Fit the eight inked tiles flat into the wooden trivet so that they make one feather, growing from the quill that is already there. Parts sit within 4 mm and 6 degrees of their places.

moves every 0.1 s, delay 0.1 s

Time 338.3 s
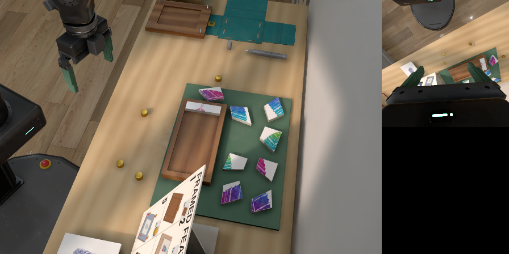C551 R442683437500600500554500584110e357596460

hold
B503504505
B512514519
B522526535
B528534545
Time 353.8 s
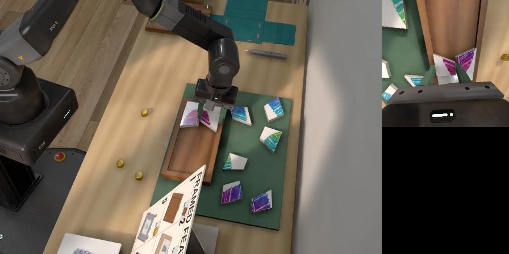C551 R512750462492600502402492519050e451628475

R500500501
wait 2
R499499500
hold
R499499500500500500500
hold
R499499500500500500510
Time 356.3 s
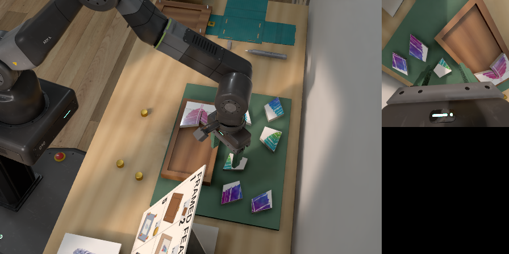C551 R523743419499600502443498582069e454633452

R508504459499521499500
R506506469499515499500
R503507480499510499500
R501504490499506499500
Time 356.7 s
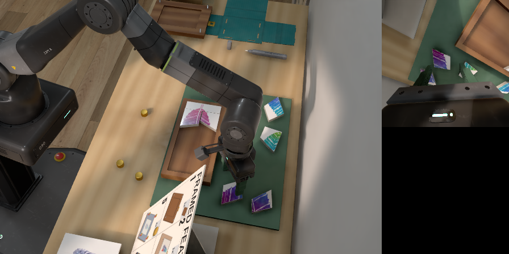C551 R526746405500600501465499594069e456639444

hold
hold
hold
hold
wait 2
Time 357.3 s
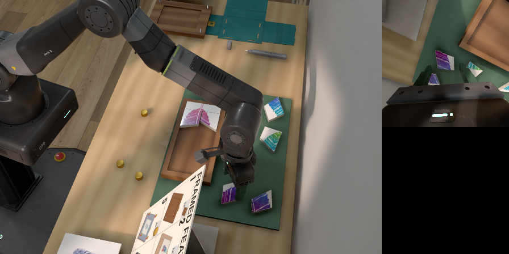C551 R526747404501600501467500594069e457640444

R500500501
hold
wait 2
R498506500500500501500
R497514500499500501500
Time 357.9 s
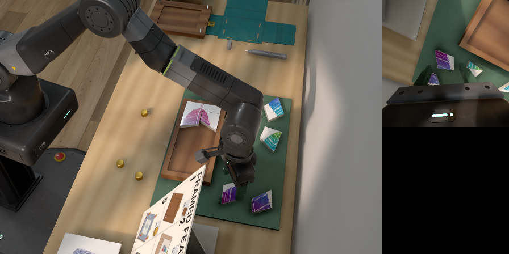C551 R526747404501600501467500594069e457641444

R498516500
R499513500
R499510500
R499507500500500500478
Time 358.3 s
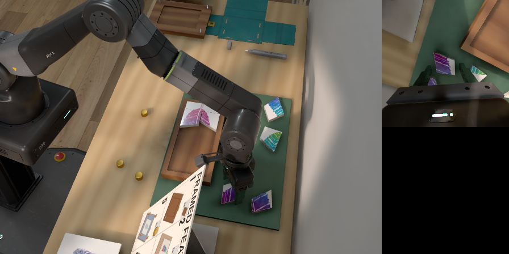C551 R526754404500600500467500594069e459644443

hold
hold
hold
hold
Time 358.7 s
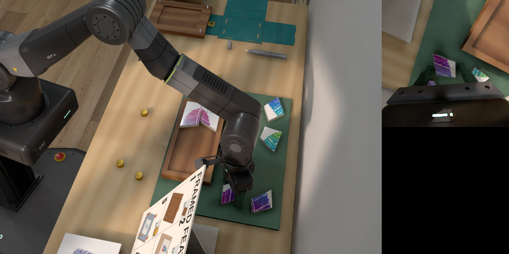C551 R526755404500600500467500594057e459644443

hold
R499498501500500500495
R499492501
R499485501500501500500
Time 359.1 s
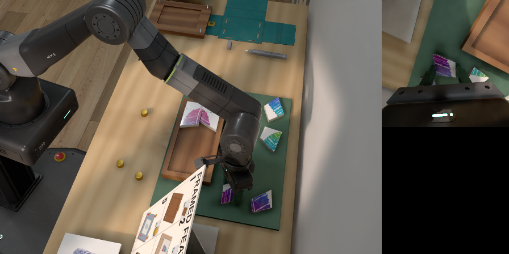C551 R526754404500600500467500594050e459643444

R498477504500506500500
R496474509499512500500
R494479516498521500500
R492487523497530500500
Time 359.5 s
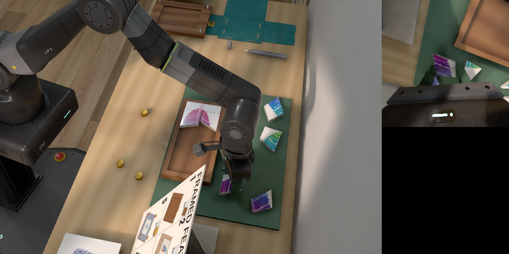C551 R524744408500600498485502599050e455637447

R490493528497538500500
R489495532497543500500
R488497533496545501500
R487498534497545502500
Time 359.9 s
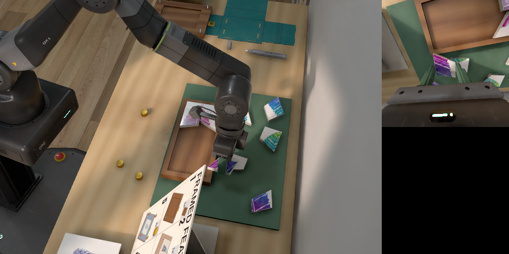C551 R519742424496600493553508584050e452631456

R487499534498545503500
R487499534498545503500
R487501534498546503500
R487502534499545504500
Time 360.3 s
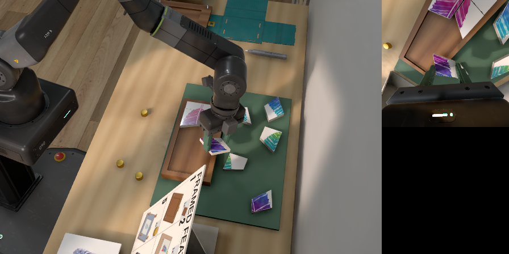C551 R514743437488599495591513539050e451628463

R489502531499540503500
R490504526500534503500
R492506519501525502500
R495506512500516501500
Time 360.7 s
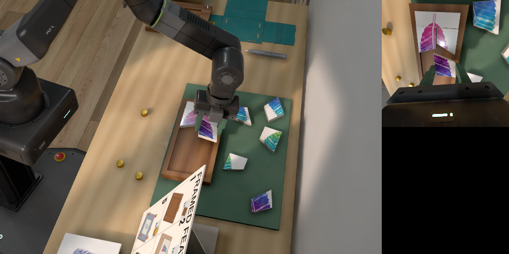C551 R510745448483598502598517489050e451628467

R497503506500508501500
hold
R499500500
R499499500500500499500
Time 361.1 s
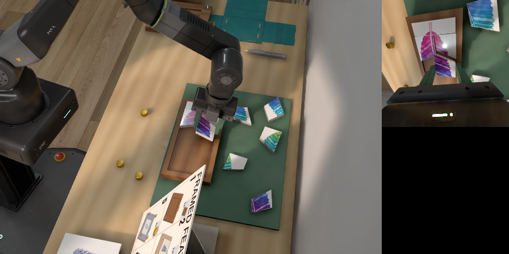C551 R509746450482598503597518482050e451629467

R499499500
hold
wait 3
R499499499
hold
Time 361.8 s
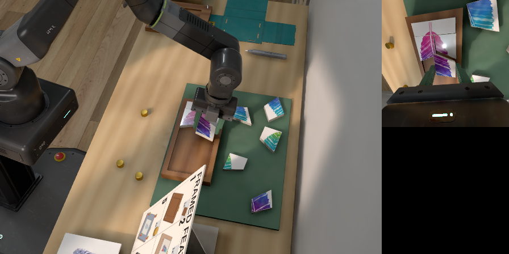C551 R509746450483598503597518482050e451628467

hold
hold
R500501500500501500500
R500504500
R500506499
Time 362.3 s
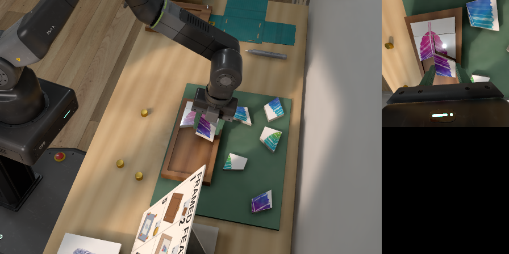C551 R510747450483598503597518481050e452629467

R499506499
R499504500
R500502500500500499500
R500502500499500496500
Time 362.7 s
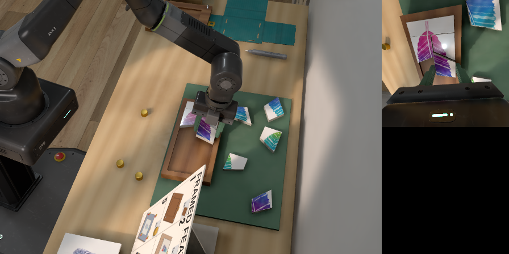C551 R510749449483599503597517481050e453630467

R499502501498500492500
R500502502498500489500
R500503502498500488500
R499502501498500492500
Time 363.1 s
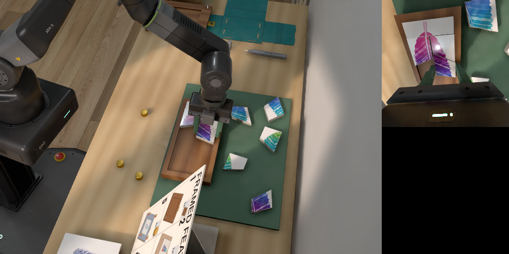C551 R510751450500600500598500480050e449626468

hold
hold
R500500500500500500510
R499500500500500500507
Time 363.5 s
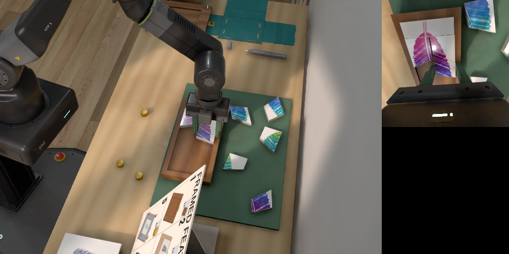C551 R510751450500600500598500481050e448626469

hold
hold
hold
hold
R499498499
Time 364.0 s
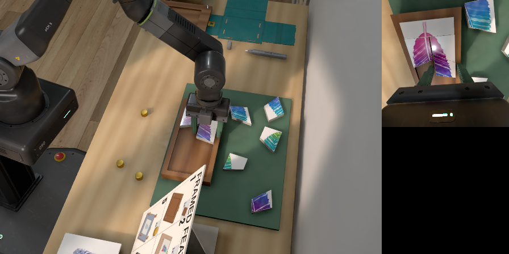C551 R510751450500600500598500481057e448626469

R499493499
R500488499500500500512
R503484494
R507484486
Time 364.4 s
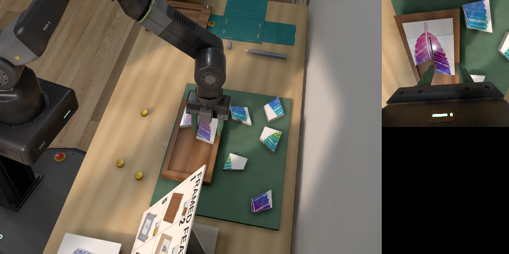C551 R511747449500600500598500481057e447624468

R514489476500499500500
R520494468500497500500
R524497459500497500500
R527497453500497500500
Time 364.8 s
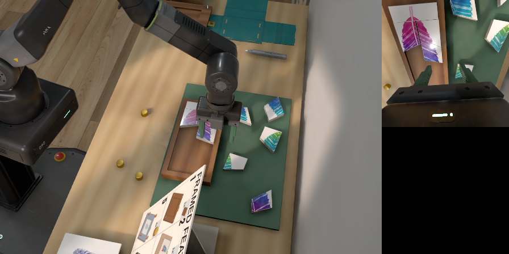C551 R519744436500600500599500484069e451628461

R529499451500496500500
R529500451500496499500
R529500451500497499500
R529500452499497499500
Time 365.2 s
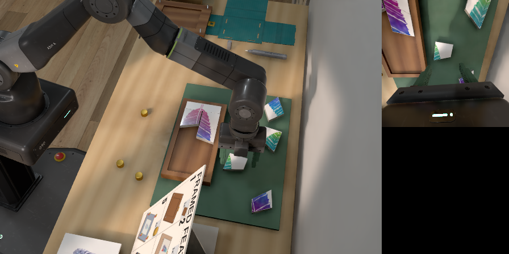C551 R533743414500600501599500489069e459641449

R526503458499497500500
R521504465500497500500
R515506474
R510506483500499499500
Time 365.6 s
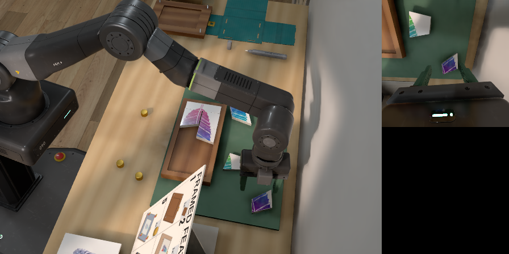C551 R543746398499600501600501493069e466657441

R504504492
hold
R499499500
hold
